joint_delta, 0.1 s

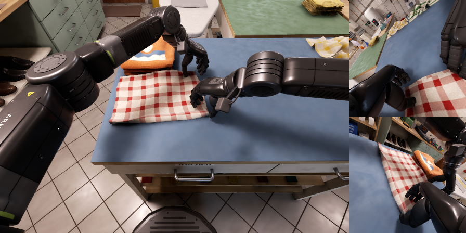R joints 105 49 -105 121 69 -47 37, 448 -94 889, 1 1 -100, 70 71 2, 46, tips 15 16 125, 21 78 126, 4 78 126, -13 78 122, -28 80 109. L joints 90 2 -80 44 99 -62 -35, 624 -74 888, -1 1 -100, -31 95 2, 45, tips 14 -17 125, 22 -77 126, 4 -77 126, -13 -78 122, -27 -80 109. Torso joints 230. Base. Head 0 49. Camera 120 -2 1307, 58 0 -81, 0 -100 0

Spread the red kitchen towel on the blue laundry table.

R483499496498477508507501t500500500i500500500m500500500r500500500l500500500 L488499500498495509494501t500500500i500500500m500500500r500500500l500500500 B500500500 E500499
